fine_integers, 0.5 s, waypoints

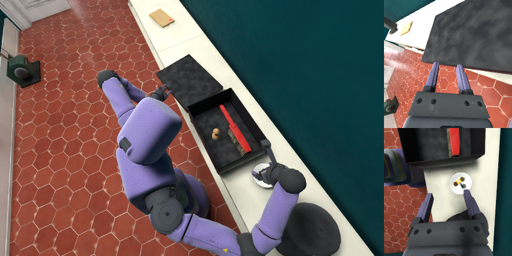R 419 -150 615, 4 42 -91, 100 0 5, 61. L 244 473 485, 62 65 -45, 28 -71 -64, 35. Camera 190 -235 1296, 9 46 -88, 91 -40 -12
41872,-14980,61516,-19827,-20111,-4888,6091,24352,47286,48486,-21734,-96,-9330,3483

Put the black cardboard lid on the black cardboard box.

41836,-14944,61496,-19830,-20111,-4890,6091,21517,49501,45099,-17973,5339,-9973,5085
